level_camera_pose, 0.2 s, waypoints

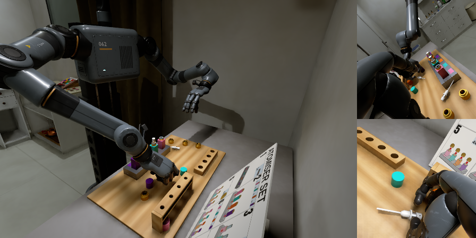R -39 458 506, 1 95 32, 95 10 -30, 11, tips 17 27 108, 26 65 109, 6 44 75, -13 41 66. L 76 312 823, -18 94 -30, 51 35 78, 96, tips 17 13 122, 29 -106 123, 6 -107 125, -18 -107 121. Camera 493, 1 40 91, 100 -4 0
R490615376501595532595510470011t500500500i500500500m500500500r500500500 L519578456482594470551535578096t500500500i500500500m500500500r500500500

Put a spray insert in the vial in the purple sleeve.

R490619376501595532595510470010i499499500m500500499
